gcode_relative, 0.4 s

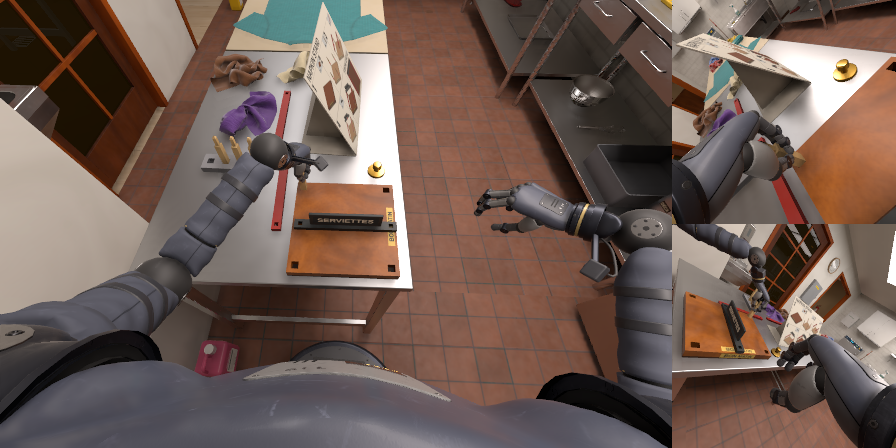R 449 -298 173, 25 33 -91, 55 73 42, 34, tips 15 22 125, 24 71 126, 6 72 125, -10 40 66, -21 39 60. L 604 140 83, 2 0 -100, -98 18 -2, 4, tips 16 -38 123, 22 -49 122, 6 -64 127, -10 -43 56, -22 -42 51. Base. Head 5 60. Camera 116 6 675, 50 4 -87, 9 -100 0

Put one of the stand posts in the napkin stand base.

T2 G91 G1 X0.2 Y0.1 Z-5.8 A0.0 B0.0 C0.0 S0.0
